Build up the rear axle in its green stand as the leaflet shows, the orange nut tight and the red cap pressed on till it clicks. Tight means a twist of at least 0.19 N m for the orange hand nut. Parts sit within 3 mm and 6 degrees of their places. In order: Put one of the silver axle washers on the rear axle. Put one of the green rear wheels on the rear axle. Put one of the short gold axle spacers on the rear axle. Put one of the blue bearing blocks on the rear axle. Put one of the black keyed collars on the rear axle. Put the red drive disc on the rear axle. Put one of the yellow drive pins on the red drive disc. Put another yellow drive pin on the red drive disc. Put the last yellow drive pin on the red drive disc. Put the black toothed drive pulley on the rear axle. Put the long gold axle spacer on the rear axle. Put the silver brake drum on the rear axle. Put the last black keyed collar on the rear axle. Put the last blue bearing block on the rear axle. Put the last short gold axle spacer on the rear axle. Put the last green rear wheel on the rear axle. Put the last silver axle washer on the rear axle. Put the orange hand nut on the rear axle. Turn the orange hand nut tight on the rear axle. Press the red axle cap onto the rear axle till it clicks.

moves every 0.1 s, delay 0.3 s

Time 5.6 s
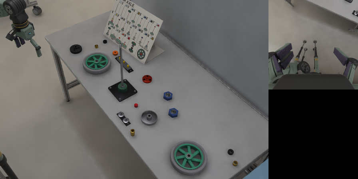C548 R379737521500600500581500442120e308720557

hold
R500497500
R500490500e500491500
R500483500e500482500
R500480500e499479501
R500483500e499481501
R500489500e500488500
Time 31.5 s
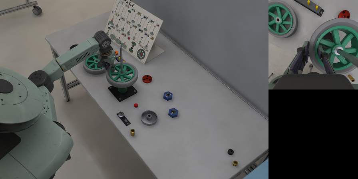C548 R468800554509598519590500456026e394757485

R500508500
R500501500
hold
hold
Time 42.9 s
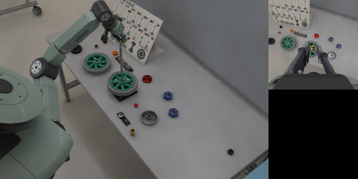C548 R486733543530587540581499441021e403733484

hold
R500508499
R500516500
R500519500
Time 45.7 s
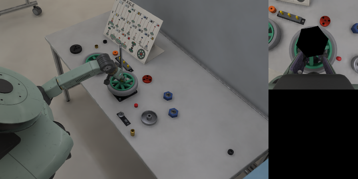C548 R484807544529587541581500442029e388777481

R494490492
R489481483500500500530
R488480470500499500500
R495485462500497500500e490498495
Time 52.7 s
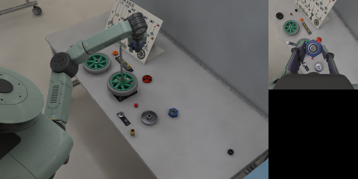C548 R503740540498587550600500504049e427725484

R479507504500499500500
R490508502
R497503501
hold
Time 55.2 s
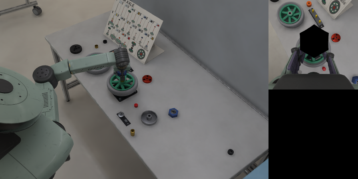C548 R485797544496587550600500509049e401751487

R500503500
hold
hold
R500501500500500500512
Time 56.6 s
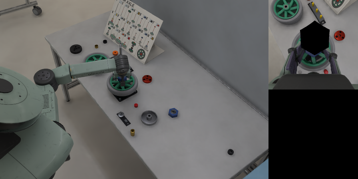C548 R485802542496587550600500509061e400753487

R533498463500509501500e520500505
R542504467499513500500
R546507469499514500500
R545507470500514500500
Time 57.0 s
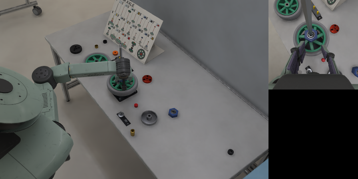C548 R489795528498586550600500505047e401749487

R545507471500514500500
R546507470500514500500e533506503
R545507471500514499500e534507501
R545507470499514499500e533506500
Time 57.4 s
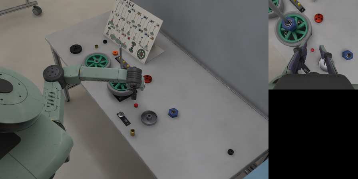C548 R508797515507587550599500485040e414750489

R545507470500514500500e536503498
R546507470500515500500e535505497
R546507470500515499500
R545507471500514499500
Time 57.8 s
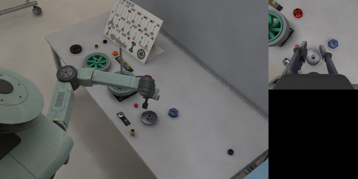C548 R528800502517587547594500465040e429752490

R545507470500514500500
R544507471500514500500
R545506470500514499500e533506489
R545506470500514499500e534509487
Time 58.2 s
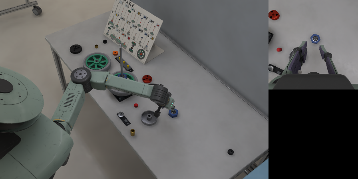C548 R548803489527587542584500446040e445754488

R545507471500514499500
R545507471500514499500
R545507470500515499500
R545507470500515499500
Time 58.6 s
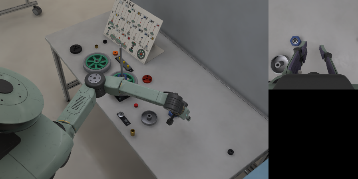C548 R568806476535587536571501429040e461756483

R544507471500514499500
R544506471500514500500
R546506470500514500500
R545506470500514499500e532510468
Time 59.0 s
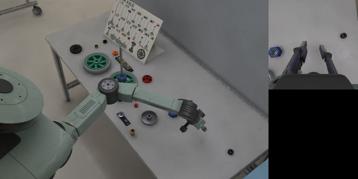C548 R590810462542587526552501415040e479758472

R545507470500514499500
R539506475500512499500
R532504479500510499500
R520503488500507499500
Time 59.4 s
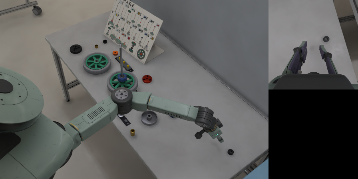C548 R607812451546587518535500406040e491760461

R509501495
hold
hold
hold
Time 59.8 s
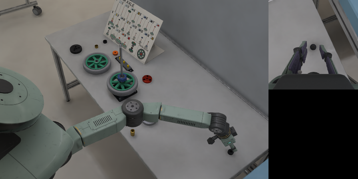C548 R621815441548587510521500402040e502762448

R502511503500499500500
R503522504
R502527503500499500500
R501524501
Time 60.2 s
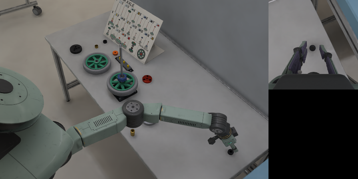C548 R621815442549587510520500402040e502763447

R500518500
R500511500
R500506500
R500504500
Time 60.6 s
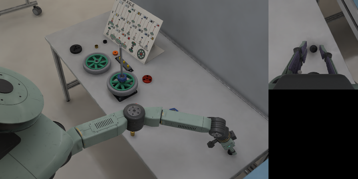C548 R622825443548587511522500402040e502767446

hold
hold
hold
R500500500500500500476
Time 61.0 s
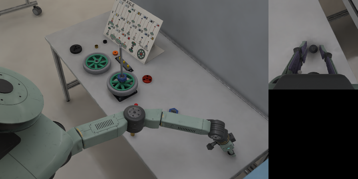C548 R622828443548587511522500402040e502769445

hold
hold
hold
hold
hold
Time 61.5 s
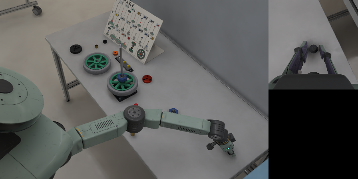C548 R622828443548587511522500402034e502769445

hold
hold
R498494501
R495482504500498500500
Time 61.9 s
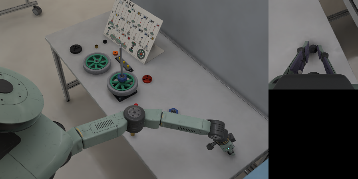C548 R622828443548587511522500402025e502769445

R487474511500495500500
R475473519500492500500
R466474527500490500500
R462474530499489500500e470490537
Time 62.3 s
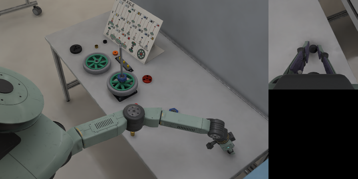C548 R620823444548587512524500403025e500765450

R462474529499489501500e471488532
R462475529500488501500e471487528
R462475529500488501500e473486524
R462474530499488501500
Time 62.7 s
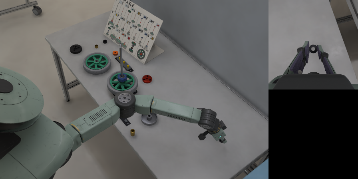C548 R606812455547586519538500407025e487760465

R462474530500489501500
R462474529500489500500
R462473529500488500500
R462473530500488501500
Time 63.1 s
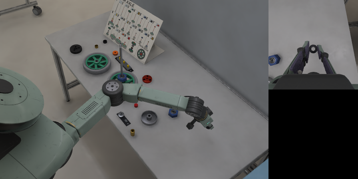C548 R589801467543586526553500415025e474753475

R462474530500488501500
R462474529499488501500e472488511
R462474529499488501500
R462474529500488500500
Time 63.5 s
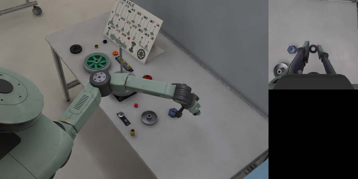C548 R573790479538586534567500426025e461746482

R461473530500488500500
R462473529500488501500
R462474530500488501500e475487503
R462474529500488500500e474489503
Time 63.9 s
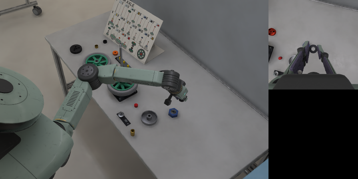C548 R558780490532586539577500437025e451742485

R461474529500488500500e474489502
R462474528500488501500
R463474529500488501500
R462473529500488500500
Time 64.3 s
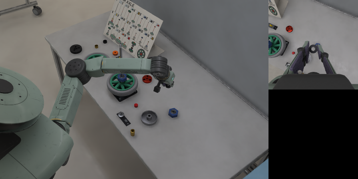C548 R539767504524586544588499453025e436736487

R462474529500489500500
R461474529500489500500
R463474528500488500500e483490496
R463474528500488501500e486491496
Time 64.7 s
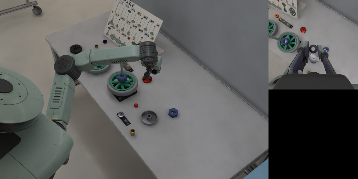C548 R523756516516587547595499469025e426730486

R463474528501488501500
R461474529501488500500
R461474528500488500500
R462474528500489500500
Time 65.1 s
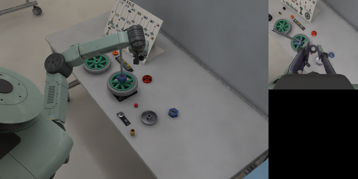C548 R509746527508587549599500484025e421727484

R468481524501490501500
R475491519501492501500
R486499511501495500500
R494501505
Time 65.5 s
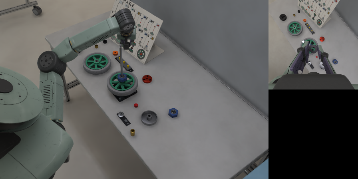C548 R490734540499587549600499503025e414720481

R499501501
hold
hold
R500500500
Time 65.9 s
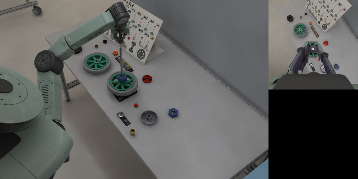C548 R485733544496586550600500509025e413720481

R500501500
R500508500
R500515500
R500518500
R500518500
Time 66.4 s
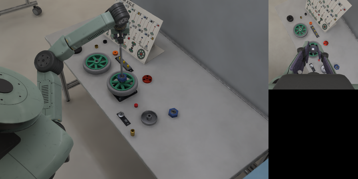C548 R485734544496586550600500509025e413720481

R500519500e496513505
R500521500
R500523500
R500525500
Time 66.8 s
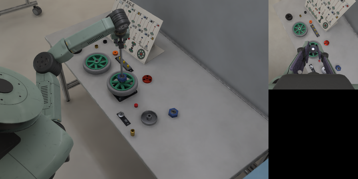C548 R485741544496586550600500509025e411723482

R500534500
R500543500499500500500
R499551500
R500552500e490528505
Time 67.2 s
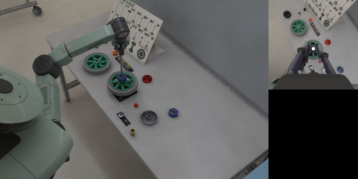C548 R485754544496586550600500509025e407731484

R500553499e492530505
R500553500
R500547500
R500542499
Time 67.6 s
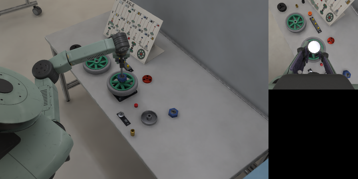C548 R485774544496587550600500509025e404739486

R500533500
R500521500
R500509500
R500503500
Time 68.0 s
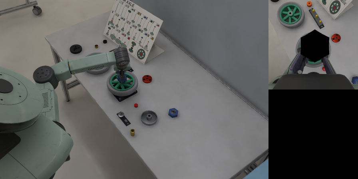C548 R485795544495587550600500509025e402751487

R500501500
hold
R500501500500500500512
hold
hold
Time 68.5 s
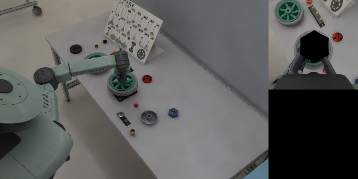C548 R485798544496587550600500509025e401752487

hold
R500499499
R500491491
R503482481500500500537e499493499
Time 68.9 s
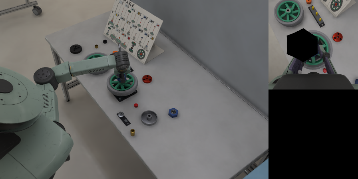C548 R485798544496587550600500509037e401752487

R510478471e504490500
R519481469e513489502
R532489486500499500500e531494506
R543498507
